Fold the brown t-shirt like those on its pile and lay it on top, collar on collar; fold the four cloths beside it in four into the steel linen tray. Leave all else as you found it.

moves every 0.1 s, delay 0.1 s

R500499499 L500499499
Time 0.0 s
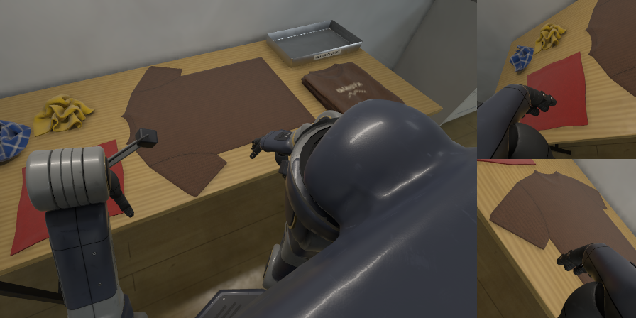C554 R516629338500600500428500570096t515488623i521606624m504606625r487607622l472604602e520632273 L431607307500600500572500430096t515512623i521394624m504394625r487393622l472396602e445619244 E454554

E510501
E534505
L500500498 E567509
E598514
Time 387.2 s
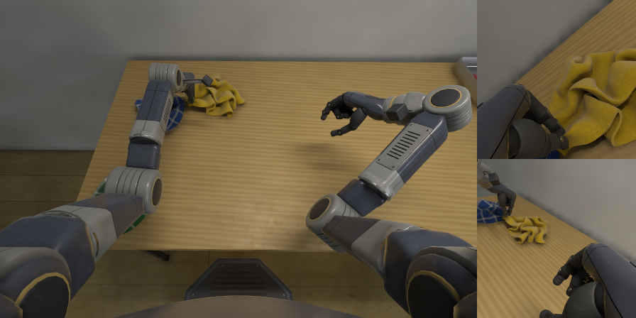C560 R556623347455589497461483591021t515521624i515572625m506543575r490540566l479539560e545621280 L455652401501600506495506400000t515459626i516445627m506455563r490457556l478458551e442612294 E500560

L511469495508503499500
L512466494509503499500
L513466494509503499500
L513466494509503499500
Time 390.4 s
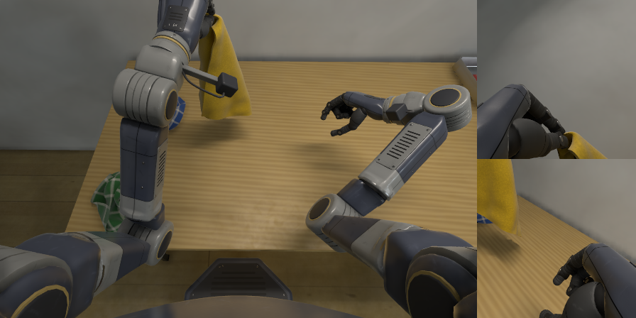C560 R556623347455589497461483591021t515521624i515572625m506543575r490540566l479539560e545621281 L481562364520553582487585448000t515458626i516445627m506455563r490457556l478458551e446624275 E500560

hold
hold
hold
hold
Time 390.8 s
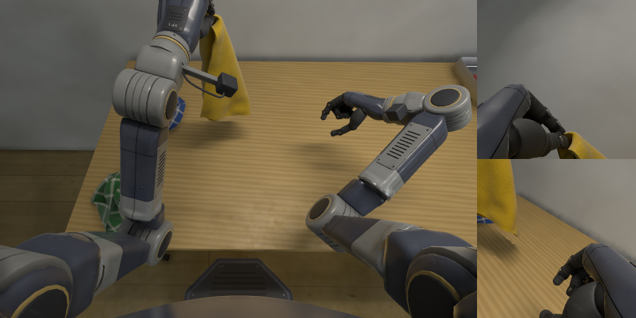C560 R556623347455589497461483591021t515521624i515572625m506543575r490540566l479539560e545621281 L481562364520553582487585448000t515458626i516445627m506455563r490457556l478458551e446624275 E500560

hold
hold
hold
hold
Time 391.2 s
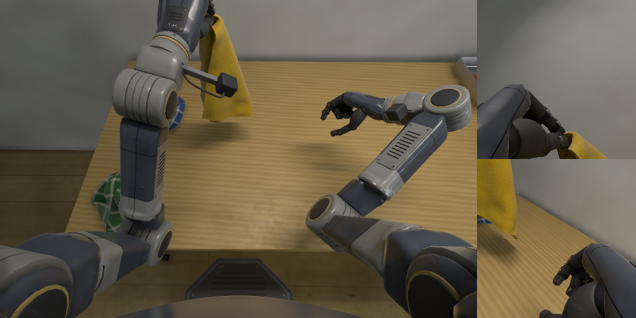C560 R556623347455589497461483591021t515521624i515572625m506543575r490540566l479539560e545621281 L481562364520553582487585448000t515458626i516445627m506455563r490457556l478458551e446624275 E500560

hold
hold
hold
hold
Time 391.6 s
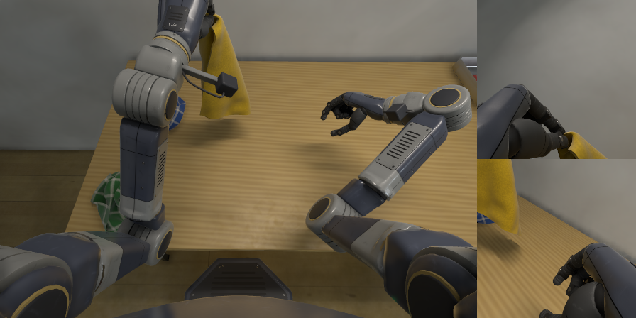C560 R556623347455589497461483591021t515521624i515572625m506543575r490540566l479539560e545621281 L481562364520553582487585448000t515458626i516445627m506455563r490457556l478458551e446624275 E500560

hold
hold
hold
hold
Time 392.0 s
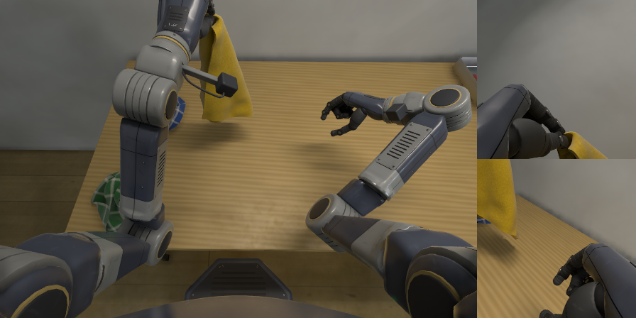C560 R556623347455589497461483591021t515521624i515572625m506543575r490540566l479539560e545621281 L481562364520553582487585448000t515458626i516445627m506455563r490457556l478458551e446624275 E500560

hold
hold
hold
hold
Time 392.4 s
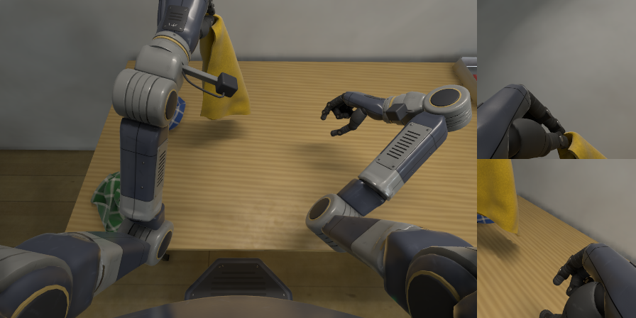C560 R556623347455589497461483591021t515521624i515572625m506543575r490540566l479539560e545621281 L481562364520553582487585448000t515458626i516445627m506455563r490457556l478458551e446624275 E500560

hold
hold
hold
hold
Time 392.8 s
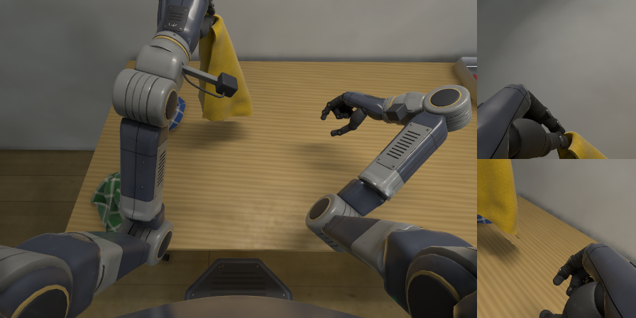C560 R556623347455589497461483591021t515521624i515572625m506543575r490540566l479539560e545621281 L481562364520553582487585448000t515458626i516445627m506455563r490457556l478458551e446624275 E500560

hold
hold
hold
hold
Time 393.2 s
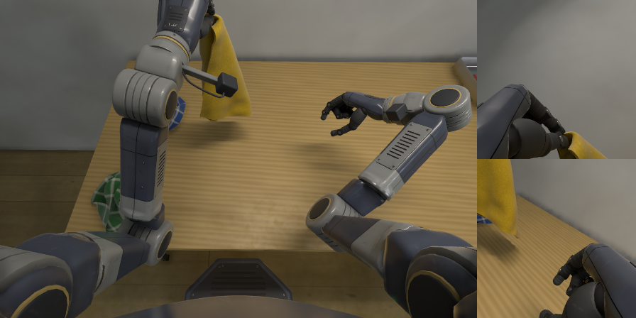C560 R556623347455589497461483591021t515521624i515572625m506543575r490540566l479539560e545621281 L481562364520553582487585448000t515458626i516445627m506455563r490457556l478458551e446624275 E500560

hold
hold
hold
hold
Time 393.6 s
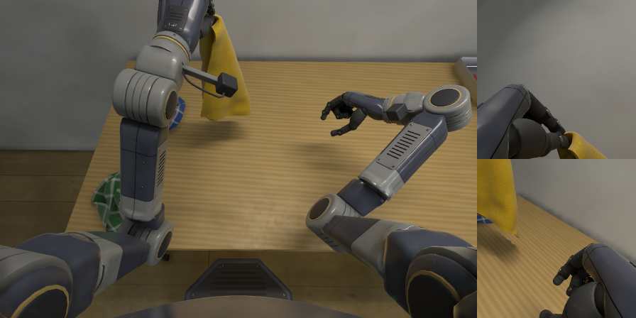C560 R556623347455589497461483591021t515521624i515572625m506543575r490540566l479539560e545621281 L481562364520553582487585448000t515458626i516445627m506455563r490457556l478458551e446624275 E500560

hold
hold
hold
hold
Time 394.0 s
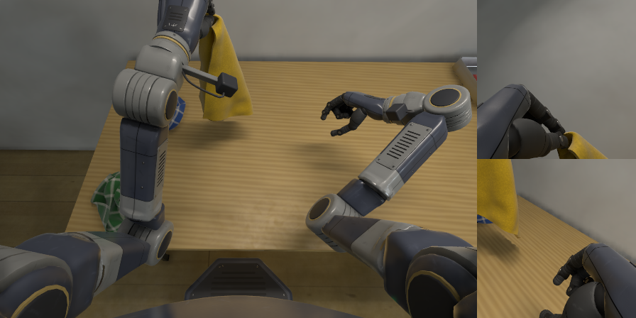C560 R556623347455589497461483591021t515521624i515572625m506543575r490540566l479539560e545621281 L481562364520553582487585448000t515458626i516445627m506455563r490457556l478458551e446624275 E500560

hold
hold
hold
hold
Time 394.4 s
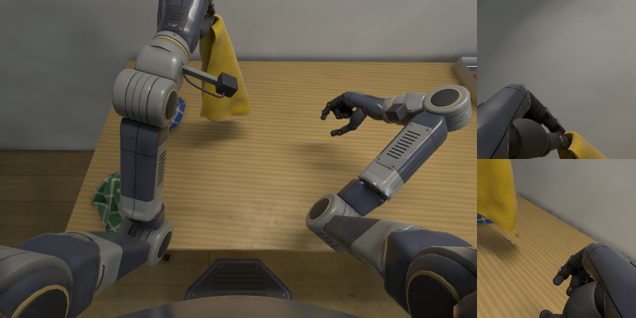C560 R556623347455589497461483591021t515521624i515572625m506543575r490540566l479539560e545621281 L481562364520553582487585448000t515458626i516445627m506455563r490457556l478458551e446624275 E500560

hold
hold
hold
hold
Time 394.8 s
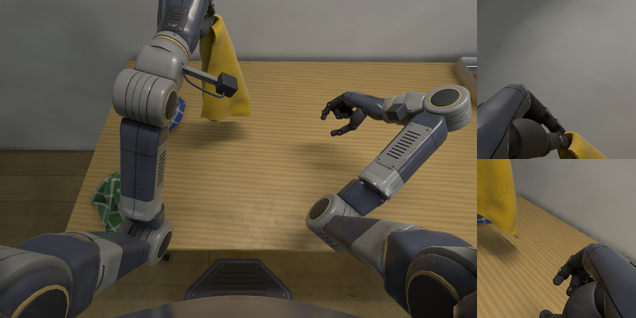C560 R556623347455589497461483591021t515521624i515572625m506543575r490540566l479539560e545621281 L481562364520553582487585448000t515458626i516445627m506455563r490457556l478458551e446624275 E500560

hold
hold
hold
hold
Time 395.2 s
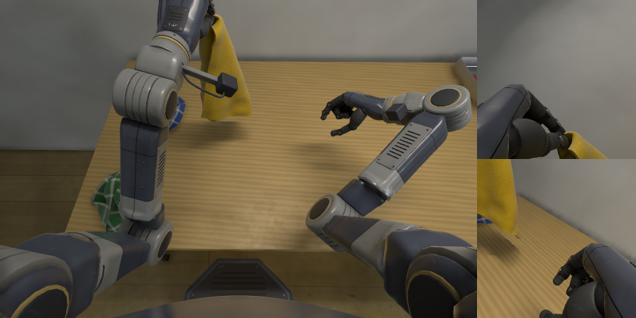C560 R556623347455589497461483591021t515521624i515572625m506543575r490540566l479539560e545621281 L481562364520553582487585448000t515458626i516445627m506455563r490457556l478458551e446624275 E500560

hold
hold
hold
hold
L502499501500500502500
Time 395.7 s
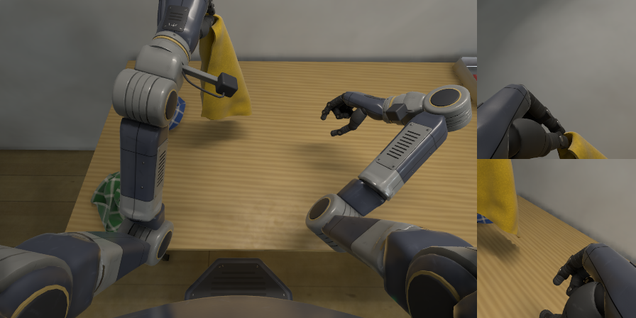C560 R556623347455589497461483591021t515521624i515572625m506543575r490540566l479539560e545621281 L481562364520553582487585448000t515458626i516445627m506455563r490457556l478458551e446624275 E500560

L505500504500500506500
L509500508499500509500
L512500511499500512500
L514500513499500514500
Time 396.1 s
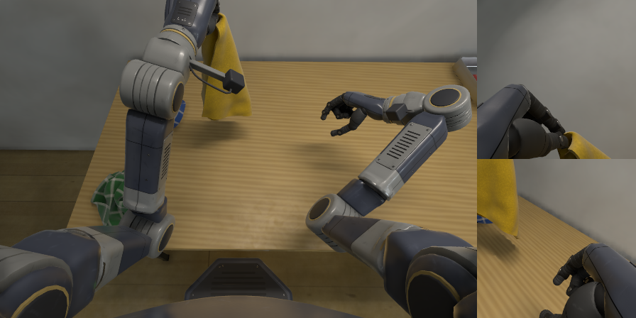C560 R556623347455589497461483591021t515521624i515572625m506543575r490540566l479539560e545621281 L485563368513556581476582447000t515458626i516445627m506455563r490457556l478458551e448622280 E500560

L515500514499500516500
L516500514498500516500
L515501514498500516500
L516501514499501516500
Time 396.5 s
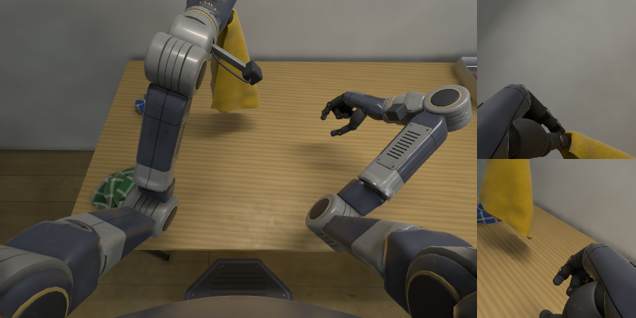C560 R556623347455589497461483591021t515521624i515572625m506543575r490540566l479539560e545621281 L491564374499560580458572445000t515458626i516445627m506455563r490457556l478458551e450616289 E500560

L516501514499501516500
L515501514498500516500
L515501514498500516500
L514501513499500515500
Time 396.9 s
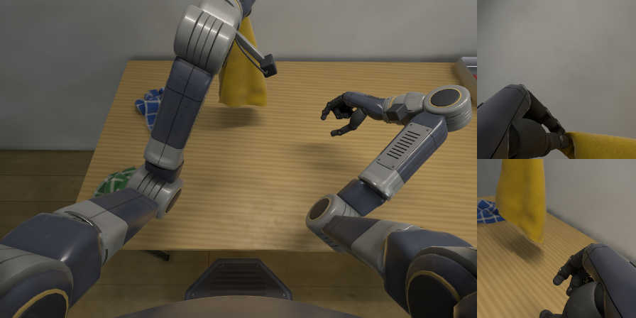C560 R556623347455589497461483591021t515521624i515572625m506543575r490540566l479539560e544621281 L498564381484560578441558444000t515458626i516445627m506455563r490457556l478458551e453609297 E500560

L512500511499500513500
L509500508499500510500
L507500505500500507500
L503500502
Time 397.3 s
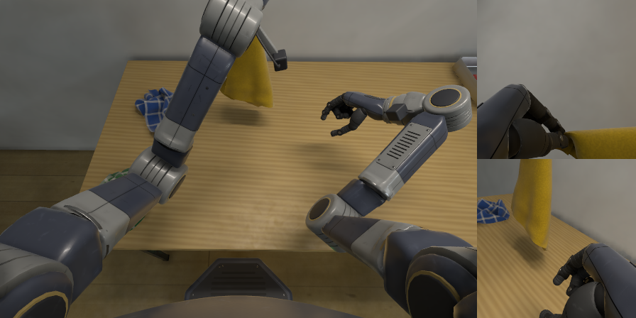C560 R556623347455589497461483591021t515521624i515572625m506543575r490540566l479539560e544621280 L502565385474558578433547443000t515458626i516445627m506455563r490457556l478458551e455604301 E500560

hold
L498499499500501500500
hold
hold
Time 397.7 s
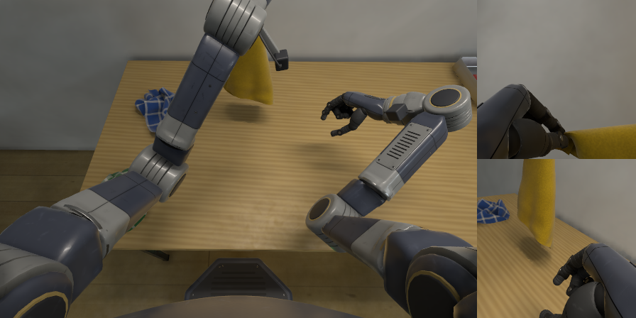C560 R556623347455589497461483591021t515521624i515572625m506543575r490540566l479539560e544621281 L502565386475557578432547443000t515458626i516445627m506455563r490457556l478458551e455604301 E500560

hold
hold
hold
hold
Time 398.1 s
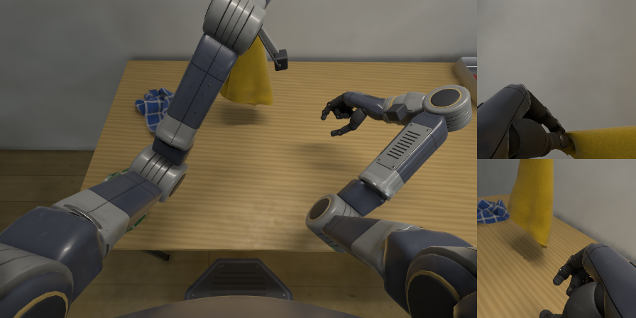C560 R556623347455589497461483591021t515521624i515572625m506543575r490540566l479539560e544621281 L502565386475557578432547443000t515458626i516445627m506455563r490457556l478458551e455604301 E500560

hold
hold
hold
hold
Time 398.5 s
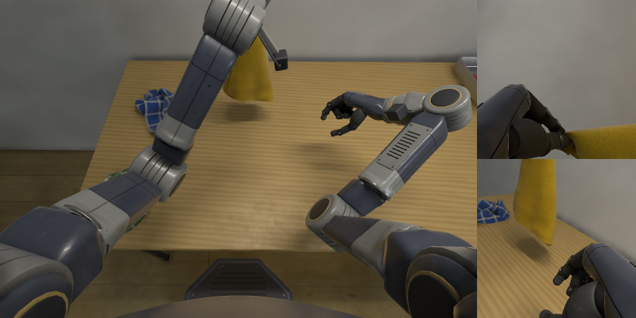C560 R556623347455589497461483591021t515521624i515572625m506543575r490540566l479539560e544621281 L502565386475558578432547443000t515458626i516445627m506455563r490457556l478458551e455604301 E500560

hold
hold
hold
hold
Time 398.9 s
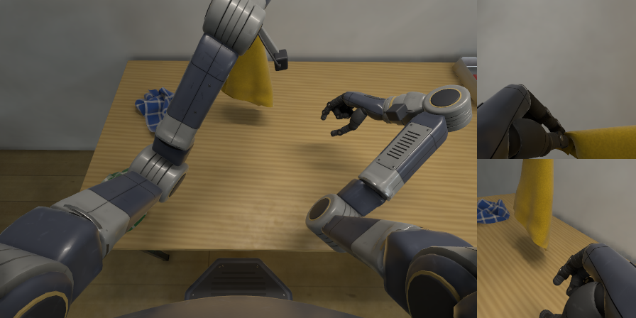C560 R556623347455589497461483591021t515521624i515572625m506543575r490540566l479539560e544621281 L502565386475558578432547443000t515458626i516445627m506455563r490457556l478458551e455604301 E500560

hold
hold
hold
hold
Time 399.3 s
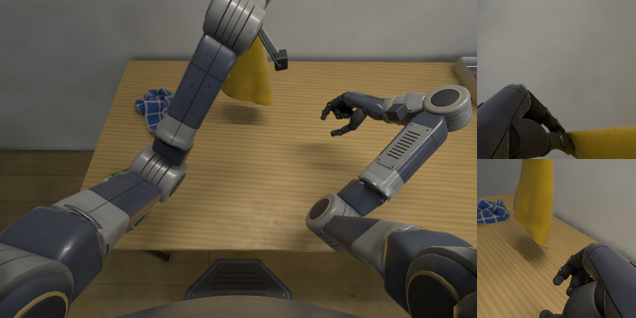C560 R556623347455589497461483591021t515521624i515572625m506543575r490540566l479539560e544621281 L502565386475558578432547443000t515458626i516445627m506455563r490457556l478458551e455604301 E500560

hold
hold
hold
hold
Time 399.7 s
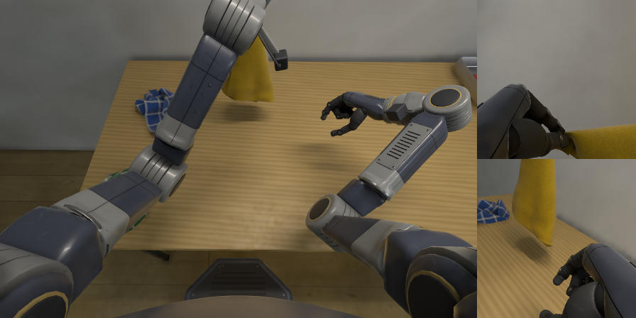C560 R556623347455589497461483591021t515521624i515572625m506543575r490540566l479539560e544621281 L502565386475558578432547443000t515458626i516445627m506455563r490457556l478458551e455604301 E500560

hold
hold
hold
hold
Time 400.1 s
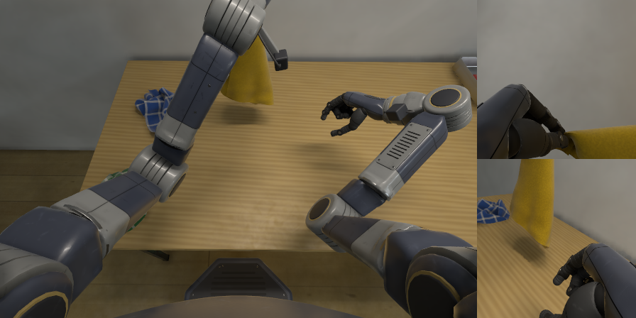C560 R556623347455589497461483591021t515521624i515572625m506543575r490540566l479539560e544621281 L502565386475558578432547443000t515458626i516445627m506455563r490457556l478458551e455604301 E500560

hold
hold
hold
hold
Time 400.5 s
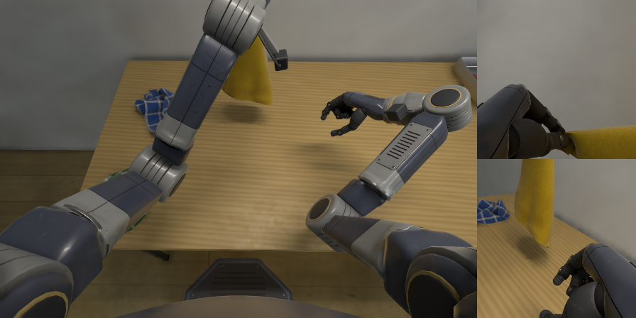C560 R556623347455589497461483591021t515521624i515572625m506543575r490540566l479539560e544621281 L502565386475558578432547443000t515458626i516445627m506455563r490457556l478458551e455604301 E500560

L498499498501498497500
L496499498502497495500
L494499497503496492500
L491499497503494489500
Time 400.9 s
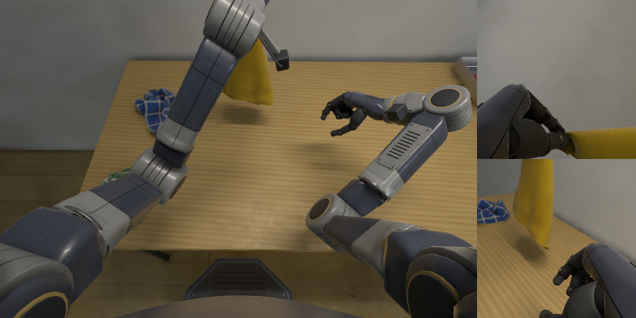C560 R556623347455589497461483591021t515521624i515572625m506543575r490540566l479539560e544621280 L501565386476557578438553442000t515458626i516445627m506455563r490457556l478458551e455606299 E500560

L490498497504493487500
L490499497505492486500
L490499497505492485500
L490499497505492485500
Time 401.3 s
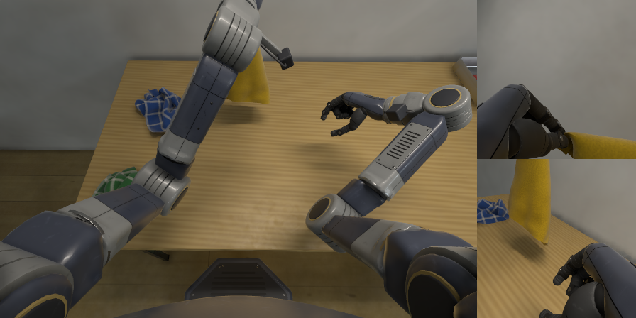C560 R556623347455589497461483591021t515521624i515572625m506543575r490540566l479539560e544621281 L497565385479557579457568440000t515458626i516445627m506455563r490457556l478458551e456610295 E500560

L490499497505492485500
L490499497505492485500
L491499497505492485500
L491498497506492485500
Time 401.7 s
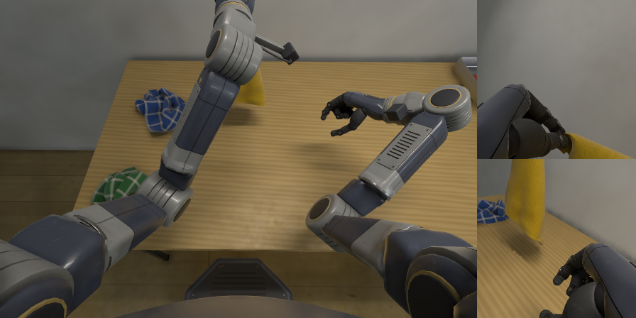C560 R556623347455589497461483591021t515521624i515572625m506543575r490540566l479539560e545621281 L493564384483556581481579442000t515458626i516445626m506455563r490457556l478458551e457613290 E500560

L491499497505492486500
L492499497505492486500
L492499497505492485500
L492500497504492485500
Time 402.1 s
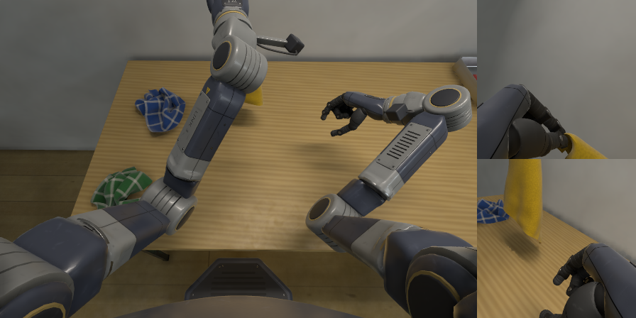C560 R556623347455589497461483591021t515521624i515572625m506543575r490540566l479539560e544621281 L490564384485553583506585447000t515457625i516446626m506455563r490457556l478458551e459615287 E500560

L492500498504492485500
L492499498504491484500
L493499497503491484500
L492498497503492485500
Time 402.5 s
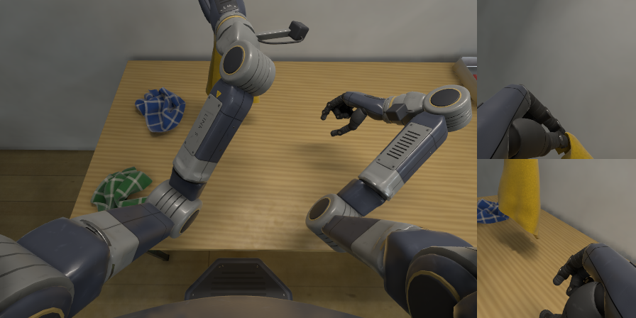C560 R556623347455589497461483591021t515521624i515572625m506543575r490540566l479539560e544621281 L487564383487552584531583453000t513456625i517446626m506455563r490457556l478458551e462614287 E500560

L499499499500500500500
hold
Lt511460478
Li508537476
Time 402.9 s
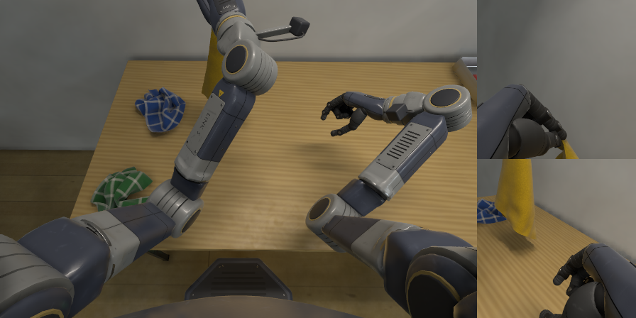C560 R556623347455589497461483591021t515521624i515572625m506543575r490540566l479539560e545621281 L487564383487552584531583453000t508446621i519463620m506453562r490457556l478458551e462614287 E500560

Lt512470482i505522484
Lt512472483
hold
Lt510481488i503516490m501502501r499500500
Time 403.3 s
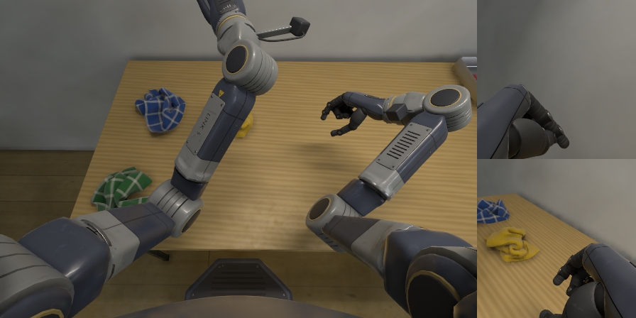C560 R556623347455589497461483591021t515521624i515572625m506543575r490540566l479539560e544621281 L487564383487552584531583453000t508445620i519463620m506453562r490457556l478458551e462614287 E500560

Lm501502502r500500501l501501501
Lt510479487i504519487r500500501
Lt507512505i498488505m500502504r500500502l501501502
Lm500502507r500501504l500501504
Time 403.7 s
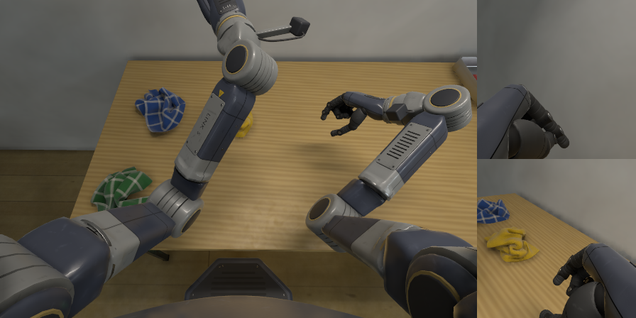C560 R556623347455589497461483591021t515521624i515572625m506543575r490540566l479539560e544621281 L487564383487552584531583453000t509446620i519461621m506455562r490457557l479459552e462614287 E500560

Lm500502509r500502506l500502505
Lt507507503i498491503m500501508r500502506l500501505
Lt507507503m500500506r500501504l501501504
Lm500500504r500500503
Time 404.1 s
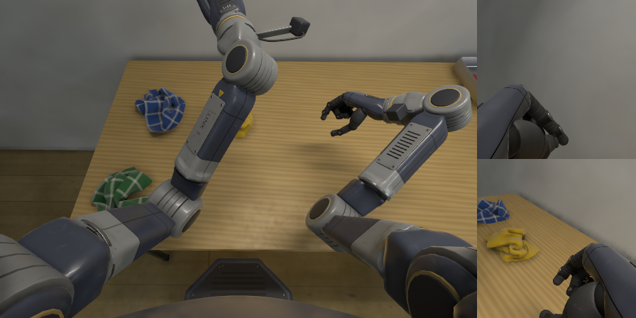C560 R556623347455589497461483591021t515521624i515572625m506543575r490540566l479539560e544621281 L487564383487552584531583453000t508450621i518458623m506456571r490460564l478461558e462614287 E500560

hold
Ll500500501
Lm500500501
hold
Lm500500501
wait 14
Lt505506503i499493503
Lt507512505i498486505m500500504
Lt505525506i497466506m499497520
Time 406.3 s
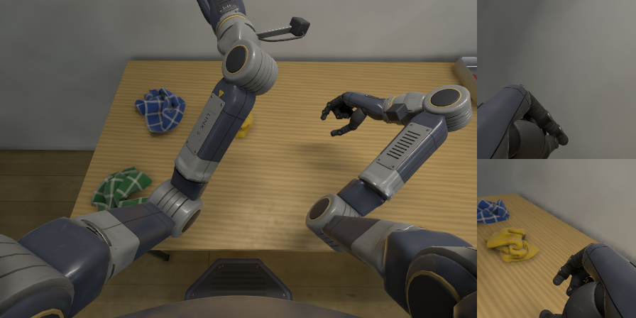C560 R556623347455589497461483591021t515521624i515572625m506543575r490540566l479539560e544621281 L487564383487552584531583453000t507452622i518457623m506456575r490459566l479461560e462614287 E500560

Lt504540505i502449504m498477542
Lt505551499i505449499m500445545
Lt504537497m499447530
Lt503524496i505482496m502464509
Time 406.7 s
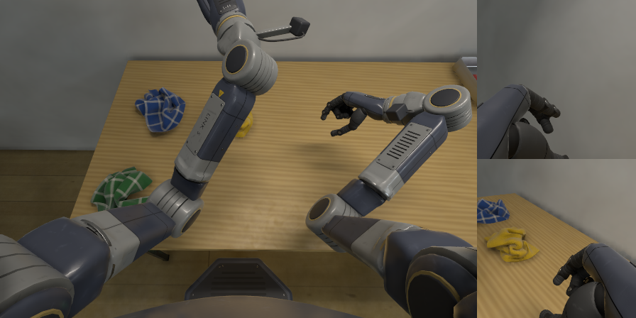C560 R556623347455589497461483591021t515521624i515572625m506543575r490540566l479539560e544621281 L487564383487552584531583453081t513503625i521402627m505411625r490459566l479461560e462614287 E500560

Li503492498m501483500
hold
Lt500497501i501501500m501501500
L496503497499501500500t500486502i500511501m500512500
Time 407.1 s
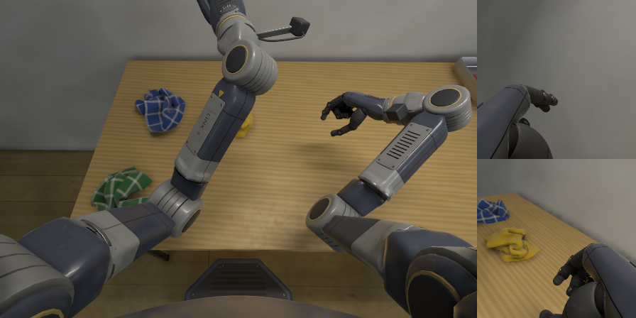C560 R556623347455589497461483591021t515521624i515572625m506543575r490540566l479539560e544621281 L487564383487552584531583453096t515512623i524395624m506396625r490459566l479461560e462614287 E500560

L493508495497503500500t500484501i500515501
L488514492494505501500i500512500m500511500
L485519490492507501500t500492500i500511500m500512500
L481525489490508501500t500488500i500511500m500512500
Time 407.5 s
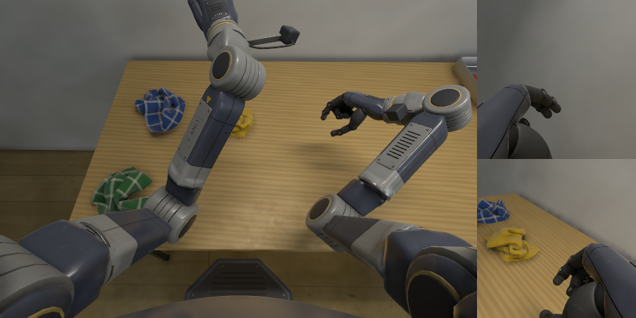C560 R556623347455589497461483591021t515521624i515572625m506543575r490540566l479539560e544621281 L483570381492559580527579445069t515495624i524412625m506411626r490459566l479461560e458618283 E500560

L479528488489509502500t500486500i500512500m500512500
L479529487488509502500i500511500m500512500
L479529487488510501500t500491500i500505500m500505500
L479529487488510501500t500498500i500505500m500506500
